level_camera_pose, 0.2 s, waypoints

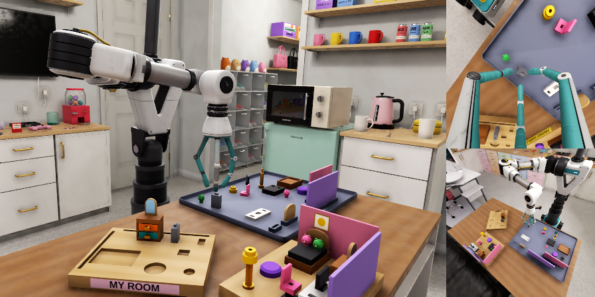R -12 300 953, 0 100 0, 89 0 -45, 40, tips 0 -27 199, 23 13 200, -23 13 199. Base. Camera 374, 1 20 98, 100 -3 0
R497575488500600500589500455040t500500500i500500500m500500500 B500500500

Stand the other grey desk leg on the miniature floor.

R497580488500600500589500455018t500512498i487493497m513492497
